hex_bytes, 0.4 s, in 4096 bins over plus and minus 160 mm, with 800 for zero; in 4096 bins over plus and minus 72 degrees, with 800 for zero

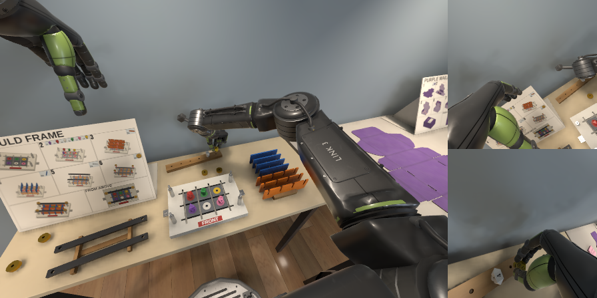R -40 479 535, 0 100 -1, 53 1 85, 11, tips 16 34 124, 24 57 125, 6 63 125, -10 41 58, -21 40 53. L -245 120 281, 0 100 0, 29 0 -96, 96, tips 15 12 123, 21 -106 124, 4 -106 125, -13 -107 122, -28 -104 102. Base. Camera 543, 0 68 74, 100 0 0

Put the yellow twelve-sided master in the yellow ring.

5FD5346907FE80383AFFF8018067F38008008008007F28008018077F28008008008028057FE800800800000800800800800800800800800800800800800800800800800800800
